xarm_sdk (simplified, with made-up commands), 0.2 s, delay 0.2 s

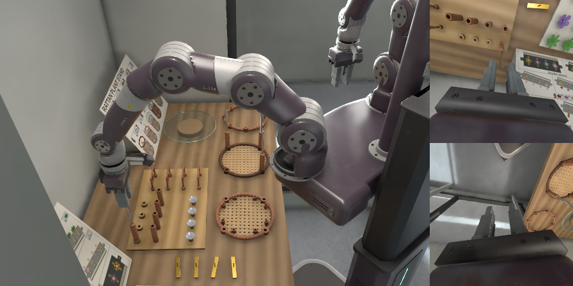R 290 -273 309, 0 0 -100, 34 94 0, 30. L 382 524 204, 0 0 -100, -78 62 0, 24. Base. Camera -391 744 1010, 63 -44 -63, -61 -79 -5
right.set_servo_cartesian([289.7, -273.2, 309.2, 179.8, 0.2, 160.0])
right.set_gripper_position(271)
left.set_servo_cartesian([382.1, 524.2, 204.2, 180.0, 0.1, -128.3])
left.set_gripper_position(218)
base.move(0.0, 0.0, 0.0)

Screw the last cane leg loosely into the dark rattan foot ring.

right.set_servo_cartesian([289.8, -272.9, 309.2, 179.8, 0.2, 160.0])
left.set_servo_cartesian([382.0, 524.4, 156.4, 180.0, 0.0, -128.4])
base.move(0.0, 0.1, 0.0)
